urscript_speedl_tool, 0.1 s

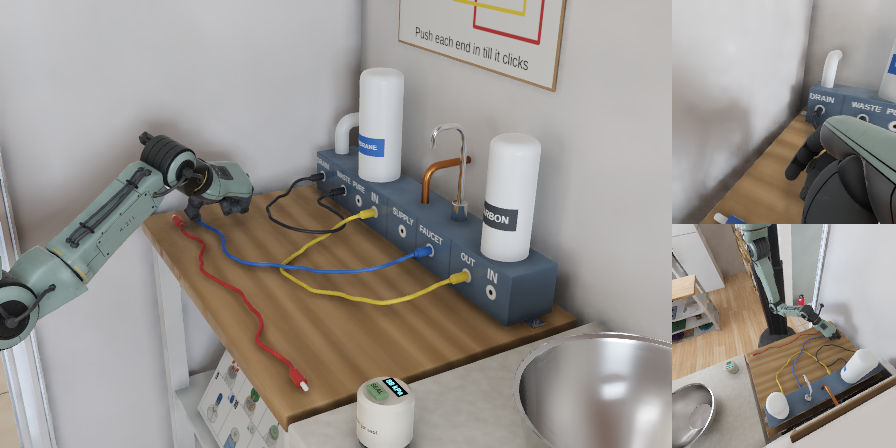R -229 585 1356, -21 84 50, 81 -13 57, 44, tips 23 13 144, 19 99 145, 8 52 90, -14 49 79. Base. Camera 1465, 0 41 91, 100 0 0

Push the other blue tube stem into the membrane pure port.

speedl(in_tool([-0.006, 0.069, 0.009, 0.00, 0.00, 0.00]), a=5)
rq_move(160)
set_thumb([-0.011, -0.001, 0.000])
set_index([0.000, 0.000, 0.000])
set_middle([0.000, 0.000, 0.000])
set_ring([0.000, 0.000, 0.000])
set_base([0.000, 0.000, 0.00])
